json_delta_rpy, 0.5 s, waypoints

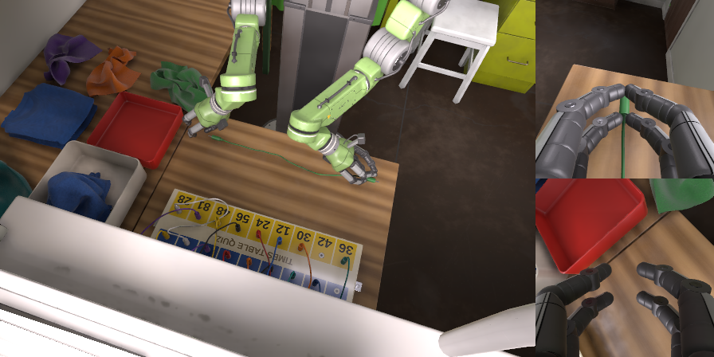R 370 -258 115, -3 -54 -84, -78 54 -32, 26, tips 18 -21 146, 18 21 146, -18 21 146, -18 -21 146. L 340 241 58, -2 81 -58, 99 11 12, 0, tips 18 6 147, 18 -7 147, -18 -9 147, -18 9 147. Base. Camera 911 99 942, -46 -13 -88, -30 95 2

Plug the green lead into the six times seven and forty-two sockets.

{"right": {"position": {"x": -15.3, "y": 14.7, "z": -6.5}, "rotation": {"roll": -7.4, "pitch": 8.7, "yaw": 7.2}, "thumb": {"thumb_x": 0.0, "thumb_y": 0.6, "thumb_z": -0.1}, "middle": {"middle_x": 0.0, "middle_y": -0.3, "middle_z": -0.2}, "ring": {"ring_x": 0.0, "ring_y": 0.0, "ring_z": 0.1}}, "left": {"position": {"x": 15.3, "y": -18.9, "z": 14.9}, "rotation": {"roll": -24.3, "pitch": -15.4, "yaw": 25.0}, "thumb": {"thumb_x": 0.0, "thumb_y": -3.4, "thumb_z": -2.0}, "index": {"index_x": 0.0, "index_y": 5.5, "index_z": -2.7}, "middle": {"middle_x": 0.0, "middle_y": 7.7, "middle_z": -2.9}, "ring": {"ring_x": 0.0, "ring_y": -7.4, "ring_z": -2.8}}, "base": {"forward": -0.2, "left": 0.0, "turn_left": 0.0}}
